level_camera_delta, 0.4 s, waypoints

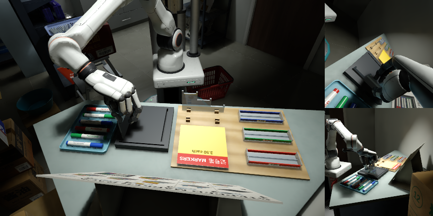R -172 521 510, 3 97 -24, 99 -5 -9, 23, tips 21 44 177, 34 89 178, 9 88 178, -14 57 92, -31 56 82. Base. Camera 593, -5 69 72, 100 7 0

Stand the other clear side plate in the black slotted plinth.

R522421506500515501501t500500500i500500500m500500500r500500501l501499503 B500500500
